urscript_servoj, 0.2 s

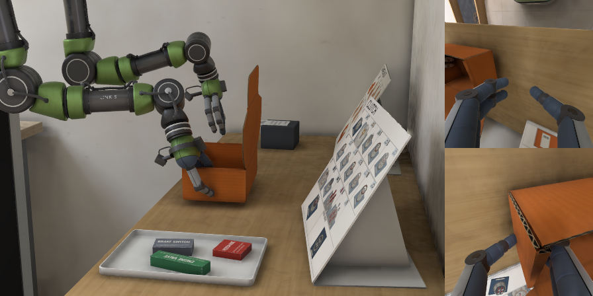R joints -16 2 90 -29 -78 -63, 554 -111 923, 41 30 -87, -7 95 29, 4, tips 0 -10 144, 12 10 146, -12 12 146. L joints 5 -4 110 -18 -90 -91, 499 237 998, 28 -36 -89, 4 93 -36, 35, tips 0 27 145, 12 -25 147, -12 -26 147. Torso joints 795. Base. Camera 904 -1536 1367, -21 95 -23, 98 22 -1
servoj([-0.2864, 0.0299, 1.5734, -0.5040, -1.3621, -1.0973]) # right
rq_move(248) # right
set_thumb([0.000, -0.010, 0.144]) # right
set_index([0.012, 0.010, 0.146]) # right
set_middle([-0.012, 0.012, 0.146]) # right
servoj([0.0853, -0.0612, 1.9258, -0.3060, -1.5789, -1.5937]) # left
rq_move(184) # left
set_thumb([0.000, 0.027, 0.145]) # left
set_index([0.012, -0.025, 0.147]) # left
set_middle([-0.012, -0.026, 0.147]) # left
set_torso([0.795])
set_base([0.000, 0.000, 0.0000])

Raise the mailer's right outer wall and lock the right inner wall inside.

servoj([-0.2857, 0.0395, 1.5377, -0.5012, -1.3498, -1.0921]) # right
rq_move(255) # right
set_thumb([0.000, 0.005, 0.138]) # right
set_index([0.012, -0.008, 0.137]) # right
set_middle([-0.012, -0.008, 0.136]) # right
rq_move(185) # left
set_thumb([0.000, 0.027, 0.146]) # left
set_base([0.000, 0.000, 0.0005])
